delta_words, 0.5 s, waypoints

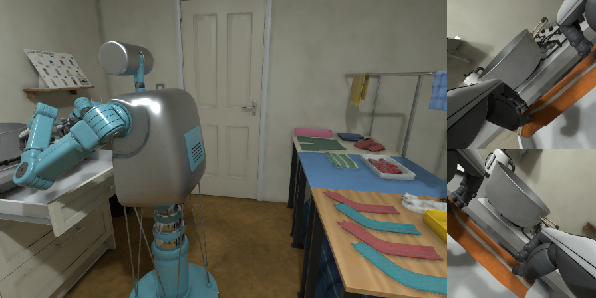R -783 324 1169, -10 99 2, -97 -10 20, 0, tips 13 35 125, 21 49 125, 3 51 126. L -818 325 995, -10 99 2, 97 10 -20, 0, tips 16 -37 125, 22 -52 125, 4 -52 125. Base. Camera 1322, 0 29 96, 100 0 0

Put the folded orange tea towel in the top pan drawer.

R right 1 tipaway 0 close 1t505525491i498485493m501492496 L right 0 tipaway 0 close 1t501478491i498512494m501506497 B507502486
